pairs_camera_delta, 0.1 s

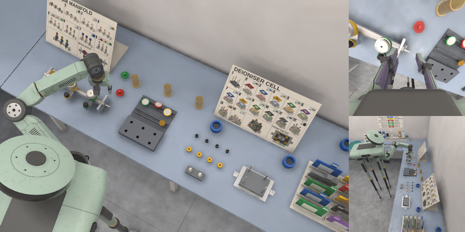R -333 -120 1822, 2 39 92, 100 5 -4, 44. Base. Camera 1771, -2 -40 -92

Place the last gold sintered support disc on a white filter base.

position x=+49 y=+21 z=-3 rotation rx=-0.3 ry=+0.6 rz=+0.7 | base forward=+0 left=+0 turn_left=+0.0
